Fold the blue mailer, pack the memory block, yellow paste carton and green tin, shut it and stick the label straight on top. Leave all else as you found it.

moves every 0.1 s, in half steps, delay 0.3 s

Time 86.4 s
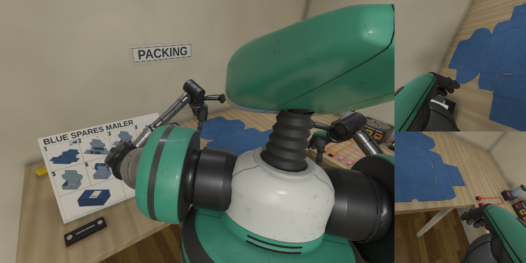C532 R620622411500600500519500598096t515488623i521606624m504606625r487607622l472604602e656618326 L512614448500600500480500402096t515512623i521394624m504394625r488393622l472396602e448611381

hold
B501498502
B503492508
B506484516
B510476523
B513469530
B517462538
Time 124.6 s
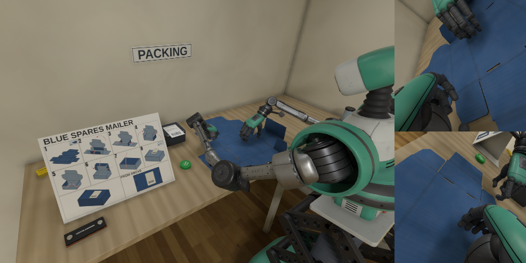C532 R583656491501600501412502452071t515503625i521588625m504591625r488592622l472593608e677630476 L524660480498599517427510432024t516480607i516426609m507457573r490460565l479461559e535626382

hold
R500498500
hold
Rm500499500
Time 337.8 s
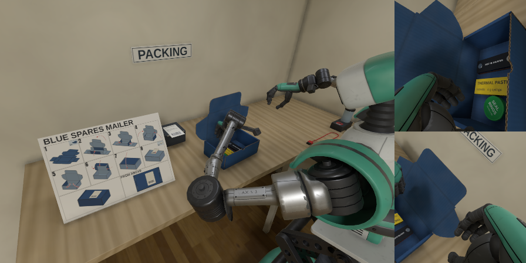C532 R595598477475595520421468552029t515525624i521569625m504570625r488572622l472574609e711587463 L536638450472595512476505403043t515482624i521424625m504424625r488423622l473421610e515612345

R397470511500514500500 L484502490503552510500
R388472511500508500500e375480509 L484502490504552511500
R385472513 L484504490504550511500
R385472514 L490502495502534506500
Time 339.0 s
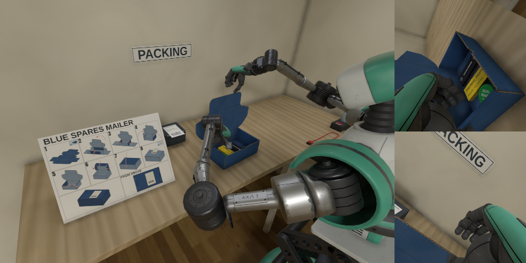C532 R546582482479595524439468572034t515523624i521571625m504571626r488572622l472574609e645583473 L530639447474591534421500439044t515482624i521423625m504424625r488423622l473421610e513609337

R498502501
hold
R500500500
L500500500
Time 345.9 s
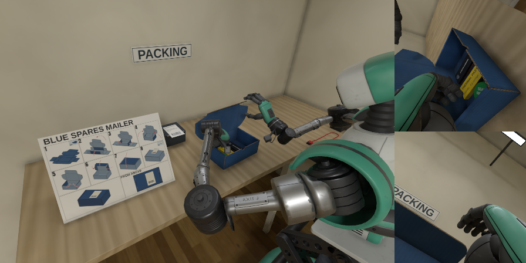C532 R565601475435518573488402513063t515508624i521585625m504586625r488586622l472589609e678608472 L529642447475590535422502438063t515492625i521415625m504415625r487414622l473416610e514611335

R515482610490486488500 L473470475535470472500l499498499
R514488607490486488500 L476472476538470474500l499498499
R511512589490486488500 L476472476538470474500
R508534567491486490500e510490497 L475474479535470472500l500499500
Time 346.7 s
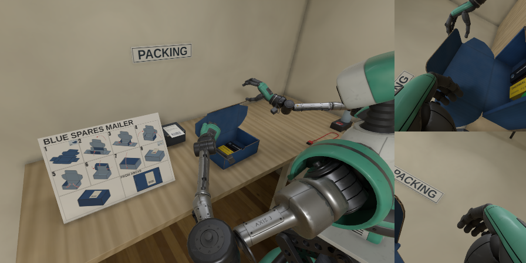C532 R570599515425536556471407521063t515508624i521585625m504586625r488586622l472588609e697595470 L519627439484573567461558428063t515492625i521415625m504415625r487414622l473416611e517606306

L470476492531474478500
L461476510527474479500l500499500
R502498499 L454480533523476480500l500499500
L447480565521482485500l498495498
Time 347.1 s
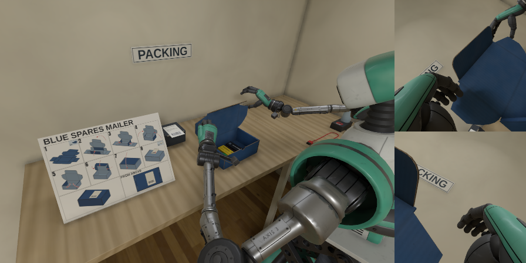C532 R571611518424542549465409523063t515508624i521585625m504586625r488586622l472588609e697597470 L516621437482560578483576437063t515492625i521415625m504415625r487414622l474417611e524616301

L443480587517486488500
L442478597514488490500l499498499
L449480591512488492500l500499499
L472486557l500499500
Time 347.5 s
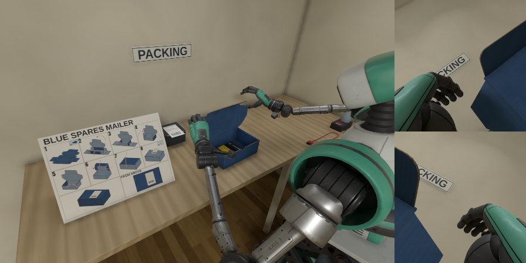C532 R571611517424542549464409523063t515508624i521585625m504586625r488586622l472588609e697597469 L506616443477548585504587451063t515492625i521415625m504415625r487414622l474416611e536638313

L493494519502498499500l500499500
Ll499494498
hold
Ll500498499
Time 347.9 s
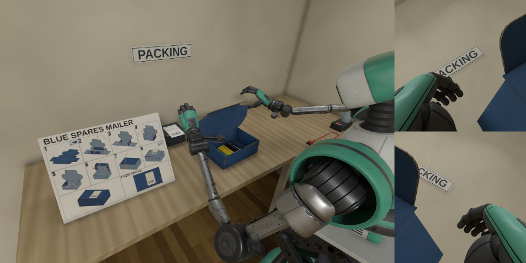C532 R571611518424542549464409523063t515508624i521585625m504586625r488586622l472588609e697597470 L495612461473542586512591459063t515492625i521415625m504415625r487414622l474418611e536642334

L501500502
R493500492 L510500505l500499500
R483498480 L523500507l499499500
R487500471499500498500 L530500501
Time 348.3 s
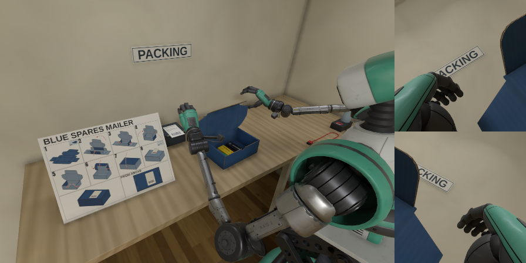C532 R571611518424542549464409523063t515508624i521585625m504586625r488586622l472588609e697597469 L496612461473542586512591459063t515492625i521415625m504415625r487414622l474416610e536642335

R500502466 L530502489497500499500l499498499
R512504465497500497500 L529506479495500497500
R516506464496498495500 L530506474495500497500
R511508461496498495500 L533506479493500498500l500499499
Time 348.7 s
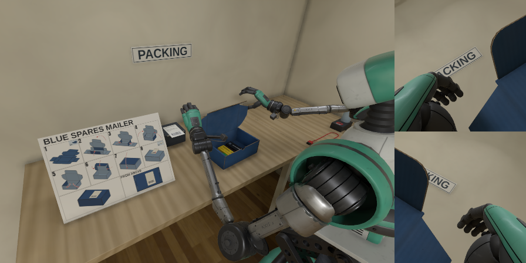C532 R569611514424543549464410523063t515508624i521585625m504586625r488586622l472588609e696597470 L499612462473542586512591459063t515492625i521415625m504415625r487414622l473416611e540644336

R504508459496496495500t504500500 L536506487493502498500t503500500l499494498
R495506458494494494500t506500501 L540506494493506498500t505500500l499494498
R489504457494494494500 L542506500493508498500t508500500
R483506457494492494500t509501501 L541506504494508495500t509500500
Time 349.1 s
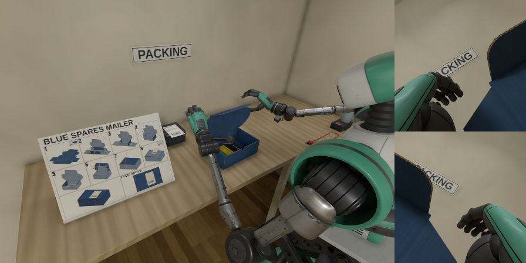C532 R572612507425546548461411524063t511508624i521585625m504586625r488586622l472588609e700596468 L506614457473546584514589456062t511492624i521415625m504415625r487414622l474418611e545648333

R480508462496492495500t508501501e490494507 L540506509494506495500t508500500l500499500
R483504472497494497500t507501500 L530506510495504497500t507500500
hold
L505498503t503500501l499498499
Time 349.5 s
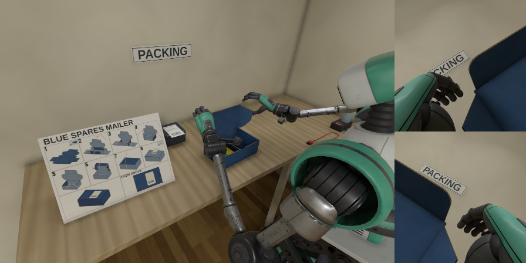C532 R571613498426551543455414525063t513508624i521585625m504586625r488586622l472588609e701595468 L514614455478551583512586451062t513492624i521415625m504415625r487414622l474416610e546649331

Rt502501500 Ll499498499
R499500498t501501500 Lt501499501
Rt500501500i500499500r500499500 Lt500499500i500501500l499494498
R500500500494500500500t498506500i500494500m500494500r500494500l500494500 L500502500498502494500t498493500i500506500m500506500r500506500l499499498
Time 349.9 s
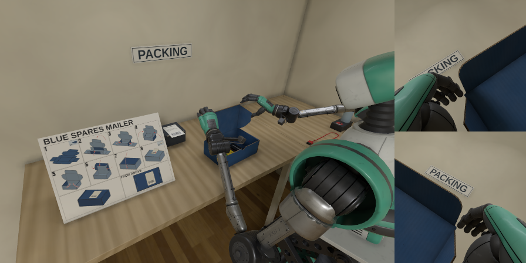C532 R569614495425553540453415525063t518508624i521585625m504586625r488586622l472588609e700594469 L518615457480553582512585448063t518493624i521415625m504415625r487414622l473415610e548650333

R503502501485496498500t498512500i500488500m500488500r500488500l500488500 L497504499493506485500t498489500i500512500m500512500r500512500l499505499
R503502503478494496500t499512500i500488500m500488500r500488500 L495504497490506480500t499488500i500512500m500512500r500512500
R504502505477492494500t500511500i500499500m500488500r500488500l500490500 L495504497490506480500t500489500i500499500m500512500r500512500l500509499
R504506505477492494500t501510500m500489500r500489500l500490500 L495504497490508480500t500490500i500494500m500511500l500510499
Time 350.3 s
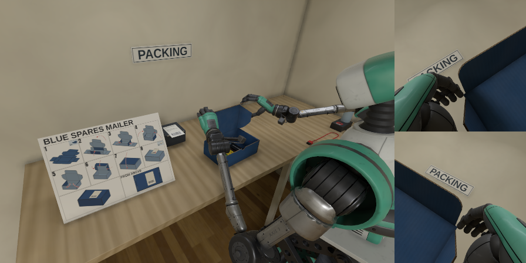C532 R569614495425555538453416527058t515510624i521582625m504583625r488583622l472584610e700594469 L518616457483555582514584447058t516490625i521417625m504417625r487417622l473415610e547650333

R504510507475494495500t501510500m500495500r500495500l501495500 L496504499489508478500t501490500m500505500r500506500l500510500
R504510507475494495500t502504500i499500500m500495500r500496500l501495500 L496504499489508478500t501496500m500504500r500505500l500505500
R506510505475494495500t502504500i499500500m500498500 L495502497489508478500t501495500l500504500
R503504503475492495500t502505499i500499500m500497500r500502500l500502500 L495502497490506480500t502493498i500506500m500503500r500499500l500499500
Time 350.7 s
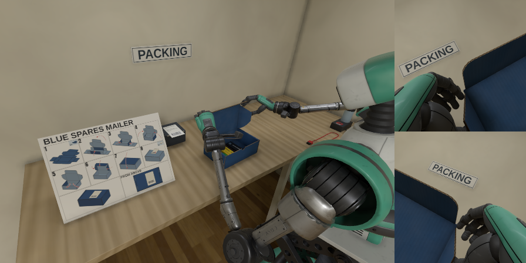C532 R569615495425562524448423538038t513523625i522585626m504568625r488568622l472570610e702592468 L517617456496562578523577440037t514477625i521419626m504433625r487431622l473428609e543647333

R503504503477492494500t502512497i500494500m500496499 L495504497490506480500t503484496i500510499m500504499r500498500l500499500
R503504503478492496500t503519494i500488499m500495498 L495506497489508478500t503479493i500514498m500506498r500499500l500499500
R503504503478494496500t503519494i500489499m500495498r500499500l500500499 L495504497489508478500i500511498r500502500l500502500
R503504501478496496500i500491499r500497500l500498500 L497504499490504480500t502489496i500507499
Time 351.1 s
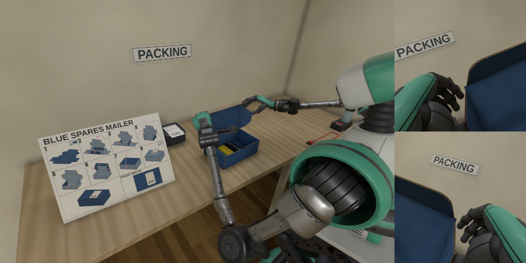C532 R570617496427568508443433548030t514529624i521583626m504564625r488567622l473569609e702590468 L517618455510568573531567433028t514471624i521421626m504435625r487434622l472431609e538644334

R503504501479498498500i500494499l500497500 L499504498492500481500t501496499i500504500
R500504492483512499500t501502500r500498500 L508506498495486485500t501499500
R499504482490534501500t499478507i500495501m500506502l500498500 L520504496501468489500t499522507i500501502m500495502
R496504474493548504500t499473507e491518505 L529502497504454492500t499527507
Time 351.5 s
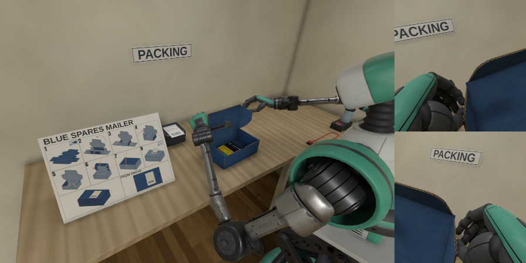C532 R571618496429570494440443556001t516548618i521570625m504559623r488567622l473570609e702586468 L516619455524570567538557427000t516452618i521434624m504441623r487435622l472432609e535642335

R494500473494552508500t499472506e471516513 L529500499506448492500t499528507
R487498473496552508500t501480503 L528502504506446492500t501519503e598546541
R484502474496552508500t503487502 L527504506505446494500m500499500e583530539
R488502481497540505500t505491501 L519500507505460496500t504507501e553514528
